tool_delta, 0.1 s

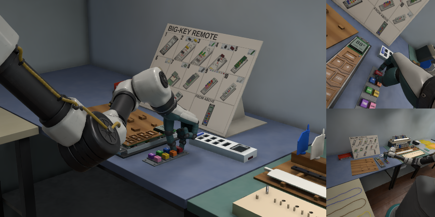R 36 562 1357, -1 100 0, 77 1 64, 3, tips 15 33 125, 16 60 127, 6 43 71, -10 41 63, -21 39 57. Base. Camera 582, 0 32 95, 100 1 0

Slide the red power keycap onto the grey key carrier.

R500500499500500500506t500495500i500504499m500500500r500500500l501500501 B500500500
